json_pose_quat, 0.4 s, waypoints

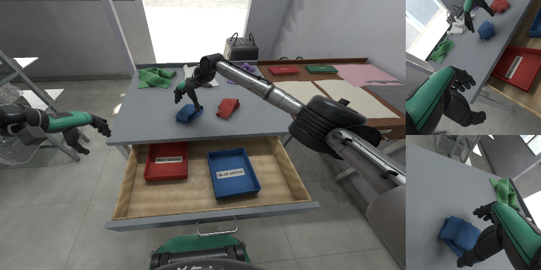R 644 12 866, -1 -1 -100, 61 79 -1, 96, tips 15 -10 124, 21 103 125, 4 104 126, -13 104 122, -27 99 105. L 440 295 903, 0 0 -100, -87 50 0, 60, tips 15 -10 125, 21 -84 125, 4 -84 125, -12 -85 121, -28 -87 109. Base. Head -5 42. Camera 148 -7 1265, 63 -6 -77, -9 -100 1
{"right": {"position": [0.644, 0.012, 0.866], "rotation": [0.005, -0.323, -0.947, 0.005], "gripper": 0.096, "thumb": [0.015, -0.010, 0.124], "index": [0.021, 0.103, 0.125], "middle": [0.004, 0.104, 0.126], "ring": [-0.013, 0.104, 0.122], "little": [-0.027, 0.099, 0.105]}, "left": {"position": [0.440, 0.295, 0.903], "rotation": [0.002, 0.501, -0.865, 0.000], "gripper": 0.060, "thumb": [0.015, -0.010, 0.125], "index": [0.021, -0.084, 0.125], "middle": [0.004, -0.084, 0.125], "ring": [-0.012, -0.085, 0.121], "little": [-0.028, -0.087, 0.109]}, "base": [0.000, 0.000, 0.000], "head": [-0.087, 0.734]}

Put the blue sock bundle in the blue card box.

{"right": {"position": [0.646, 0.014, 0.814], "rotation": [0.005, -0.323, -0.946, 0.005], "little": [-0.028, 0.102, 0.104]}, "left": {"thumb": [0.015, -0.009, 0.125], "ring": [-0.012, -0.084, 0.121]}, "head": [-0.088, 0.736]}
